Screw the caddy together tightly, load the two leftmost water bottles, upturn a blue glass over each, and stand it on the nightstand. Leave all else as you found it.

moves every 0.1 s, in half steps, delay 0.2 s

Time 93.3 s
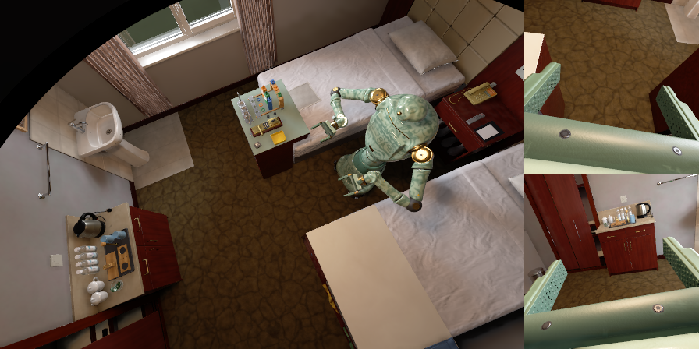C571 R556853439412495453453500588110e605869536 L599890351417553481478500598110e700868315

hold
B501500500
B503500500
B503500500
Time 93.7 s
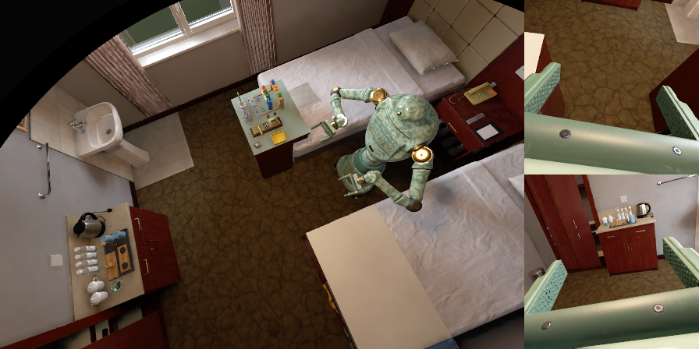C571 R556853439412495453453500588110e604869535 L599890351417553481478500598110e700868315

B504500500
B504500500
B505500500
B505500500
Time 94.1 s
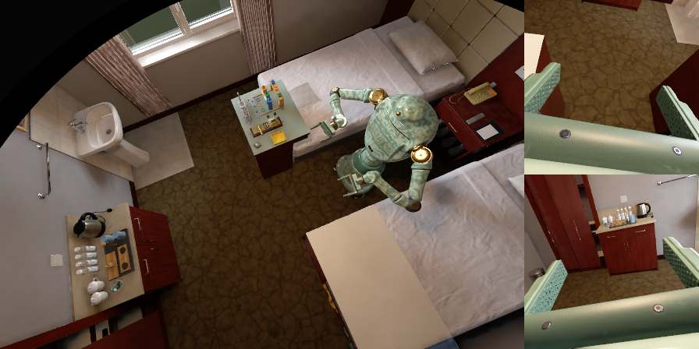C571 R555853438412495453453500588110e603869535 L597890350417553481478500598110e698868315

B507500500
B507500500
B508500500
B508500500
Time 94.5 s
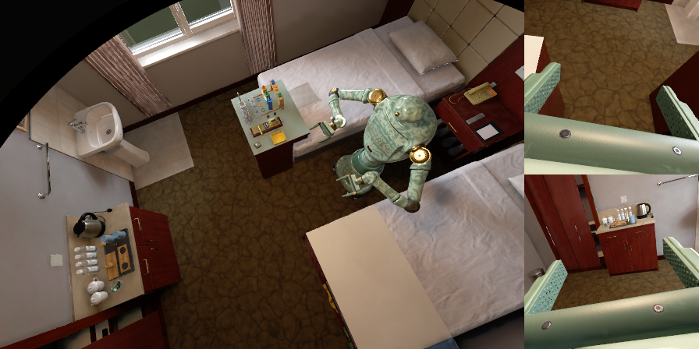C571 R552853437412495453453500588110e601869534 L595890349417553481478500598110e696868314

B509500500
B510500500
B511500500
B511500500
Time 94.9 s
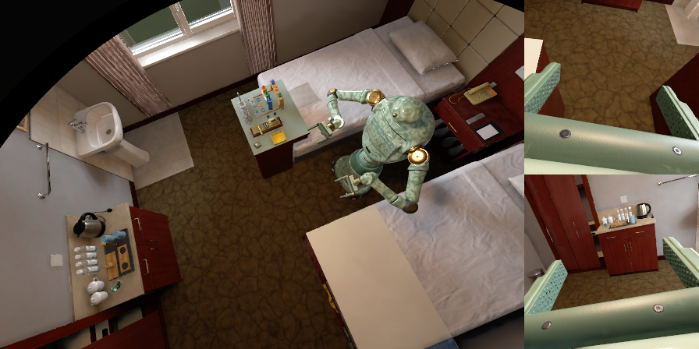C571 R549853436412495453453500588110e597869532 L592890348417553481478500598110e692868312

B512499500
B512499500
B513500500
B514500500
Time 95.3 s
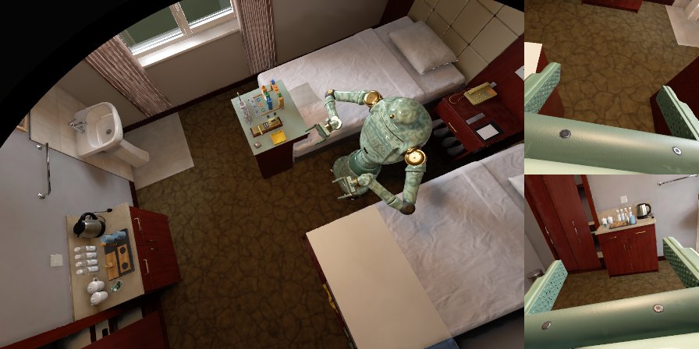C571 R544853434412495453453500588110e592869531 L587890346417553481478500598110e688868311

B515500500
B515500500
B516500500
B516500500
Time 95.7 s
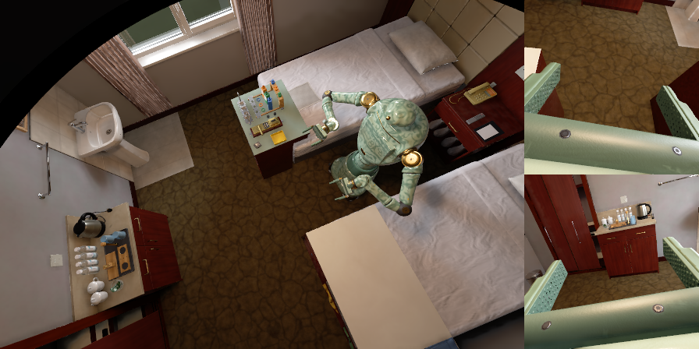C571 R539853432412495453453500588110e587869528 L581890343417553481478500598110e682868308

B517500500
B518500500
B518500500
B518500500
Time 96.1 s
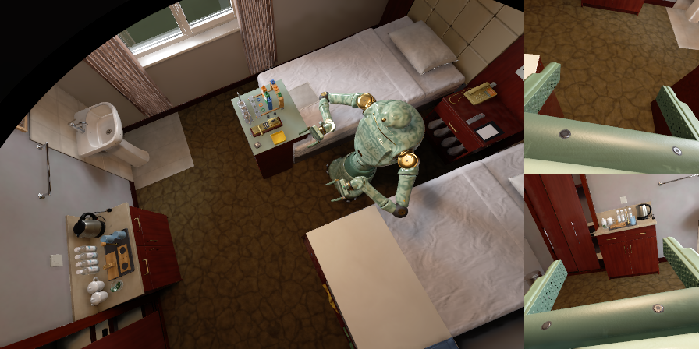C571 R532853429412495453453500588110e580869526 L575890341417553481478500598110e676868305

B519499500
B520499500
B521500500
B521500500
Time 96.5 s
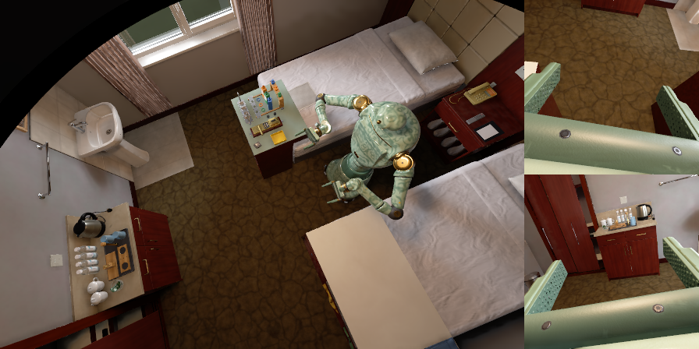C571 R525853426412495453453500588110e573869523 L568890338417553481478500598110e668868303

B522500500
B523500500
B523500500
B523500500
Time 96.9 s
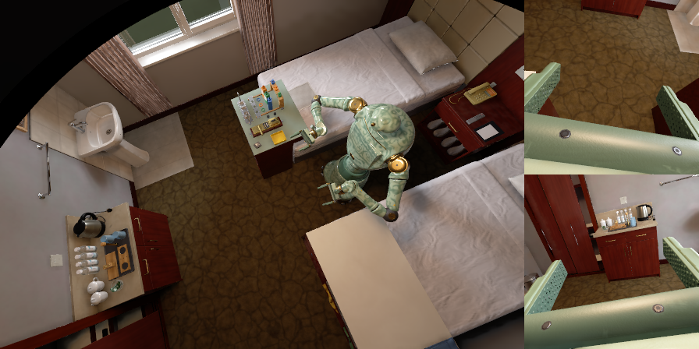C571 R516853423412495453453500588110e565869519 L559890334417553481478500598110e660868299

B524500500
B524500500
B525499500
B525499500
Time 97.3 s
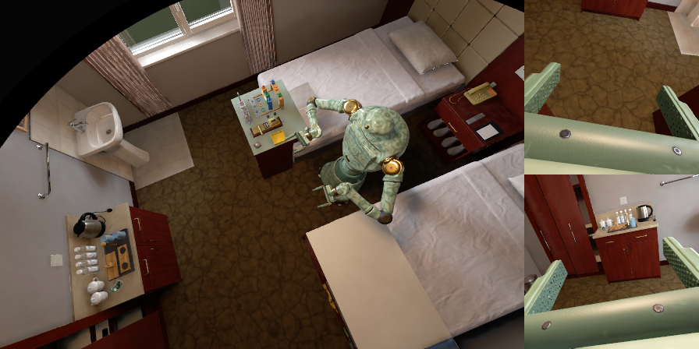C571 R507853419412495453453500588110e556869516 L550890331417553481478500598110e651868295

B526500500
B526500500
B527500500
B527500500
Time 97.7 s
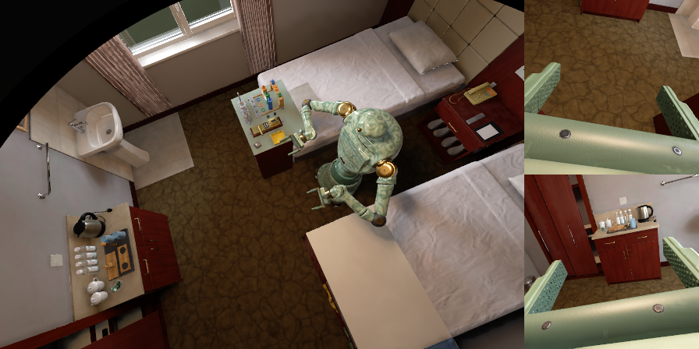C571 R497853415412495453453500588110e546869512 L540890327417553481478500598110e641868291

B528500500
B528499500
B528499501
B529500501
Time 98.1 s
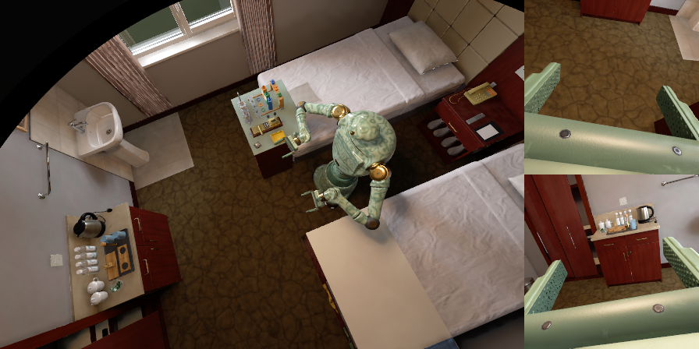C571 R487853411412495453453500588110e535869507 L529890322417553481478500598110e630868287

B530500500
B530500499
B530500500
B530500500
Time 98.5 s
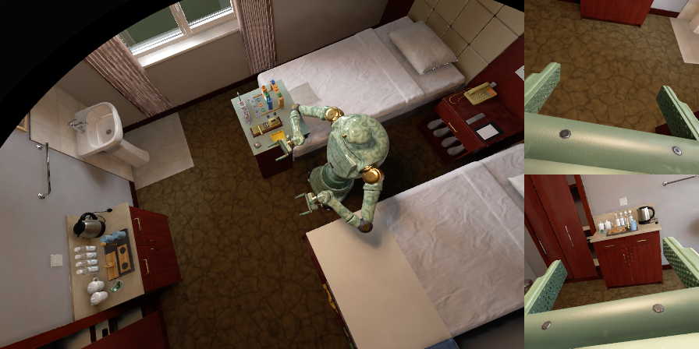C571 R475853406412495453453500588110e524869503 L518890318417553481478500598110e619868282

B530499500
B531499500
B531500500
B532500500
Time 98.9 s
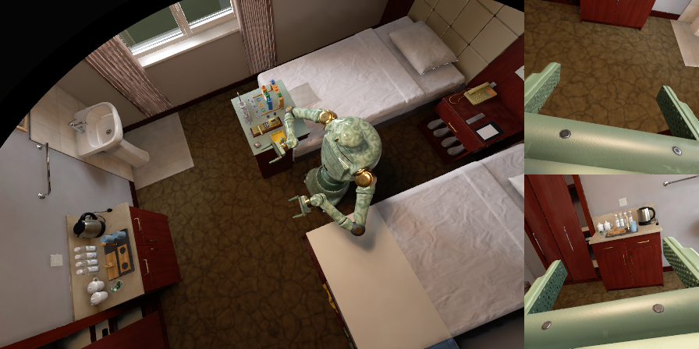C571 R464853401412495453453500588110e512869498 L506890313417553481478500598110e607868278

B532500500
B532500500
B532500500
B532499500
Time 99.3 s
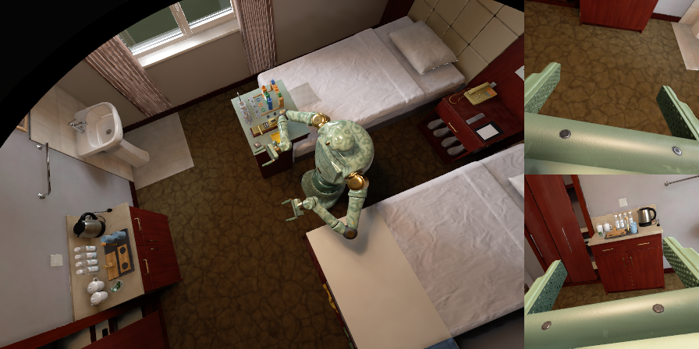C571 R451853396412495453453500588110e500869493 L494890308417553481478500598110e595868273

B533499500
B533500500
B533500500
B534500500
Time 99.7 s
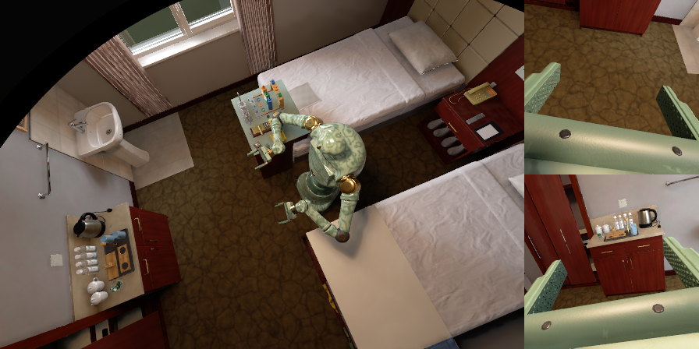C571 R439853391412495453453500588110e487869488 L482890303417553481478500598110e583868268

B534500501
B534500500
B533499500
B533499500
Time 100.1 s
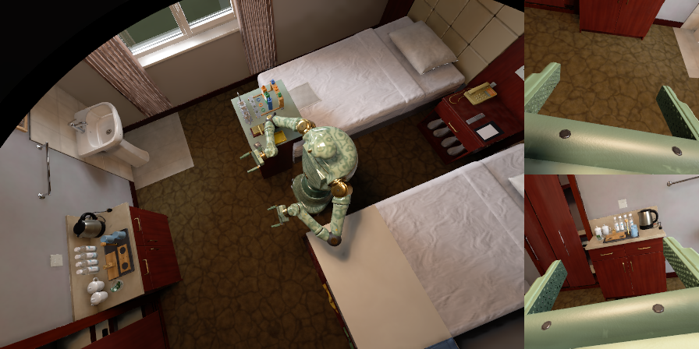C571 R426853386412495453453500588110e474869482 L469890297417553481478500597110e570868262

B534500500
B534500500
B535500500
B534499500
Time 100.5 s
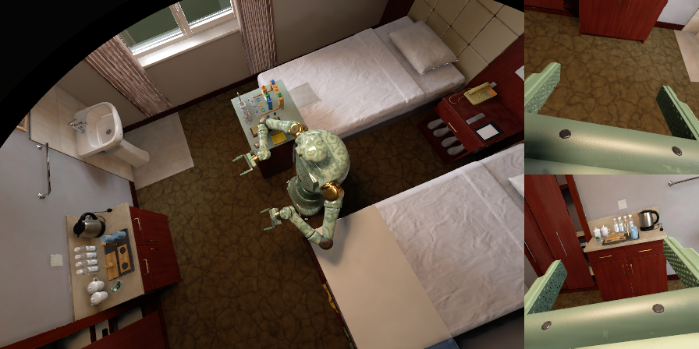C571 R413853381412495453453500588110e461869477 L456890292417553481478500597110e557868257

B534499500
B534500500
B535500500
B534500500
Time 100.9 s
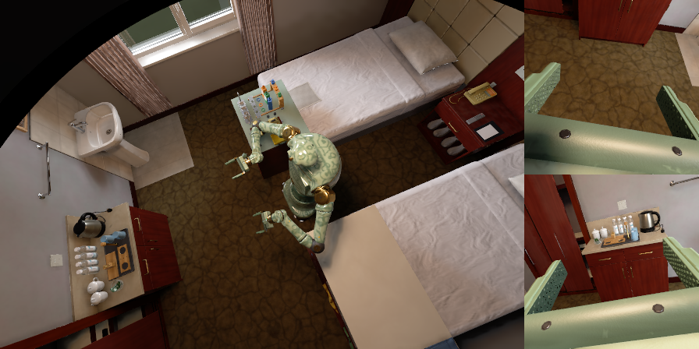C571 R400853375412495453453500588110e448869472 L443890287417553481478500597110e544868252

B534500500
B534500500
B534499500
B534499501
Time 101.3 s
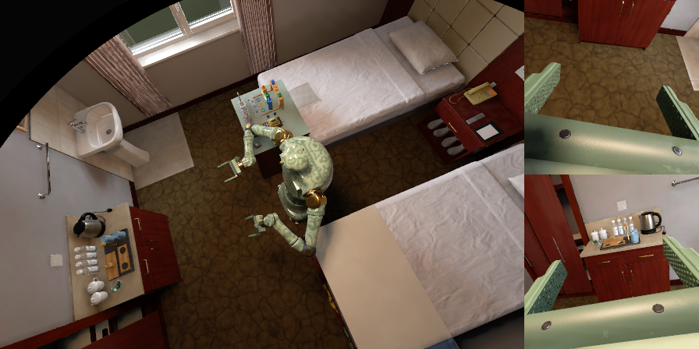C571 R387853370412495453453500588110e435869466 L429890281417553481478500597110e530868246

B534500500
B534500500
B534500500
B534500500
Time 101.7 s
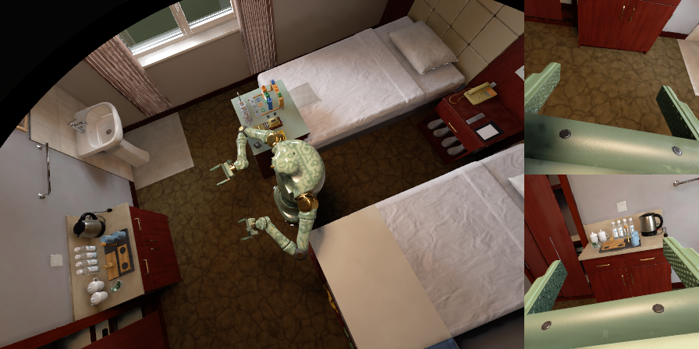C571 R373853364412495453453500588110e421869461 L416890276417553481478500597110e517868241

B534500500
B533499500
B533499500
B533500500
